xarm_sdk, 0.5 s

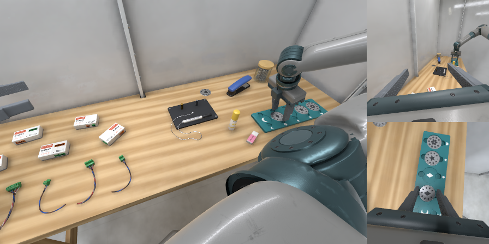R 225 -678 30, -13 -31 -94, -93 38 0, 56. L 620 44 258, 1 -99 -11, -99 -3 16, 128. Base. Camera 113 -52 527, 50 -43 -75, -65 -76 0
right.set_servo_cartesian([224.9, -678.3, 30.2, 179.9, -19.8, -112.2])
right.set_gripper_position(375)
left.set_servo_cartesian([620.4, 44.4, 258.4, 124.0, -79.0, -33.0])
left.set_gripper_position(850)
base.move(0.0, 0.0, 0.0)

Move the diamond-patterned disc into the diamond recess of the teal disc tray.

right.set_servo_cartesian([224.8, -677.9, 20.8, 180.0, -19.8, -112.2])
left.set_servo_cartesian([620.4, 44.4, 258.4, 123.9, -79.0, -32.9])
